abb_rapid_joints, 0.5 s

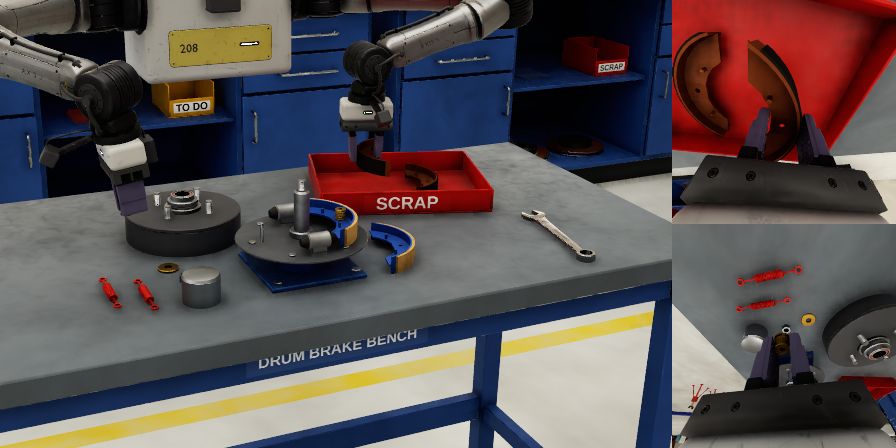R joints 94 50 -102 87 100 -77 -54, 580 -306 139, 0 14 -99, -100 0 0, 17. L joints 95 53 -117 141 74 -73 72, 318 205 81, 0 0 -100, -32 -95 0, 36. Torso joints 308. Base. Camera 2049 -641 682, -85 39 -36, 41 91 1
T_ROB_R: MoveAbsJ [93.9,49.7,-101.7,87.5,99.6,-76.8,-53.8], vmax, fine, tool0;
T_ROB_R: g_MoveTo 16.7;
T_ROB_L: MoveAbsJ [95.5,52.5,-117.1,141.5,73.9,-73.4,72.0], vmax, fine, tool0;
T_ROB_L: g_MoveTo 35.6;
Set_torso [308.0];
Set_base [0.0,0.0,0.0];

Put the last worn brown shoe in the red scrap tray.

T_ROB_R: g_MoveTo 0.4;
T_ROB_L: MoveAbsJ [95.4,53.0,-117.3,141.7,73.7,-73.6,71.8], vmax, fine, tool0;
T_ROB_L: g_MoveTo 0.0;
Set_base [0.1,0.0,0.0];
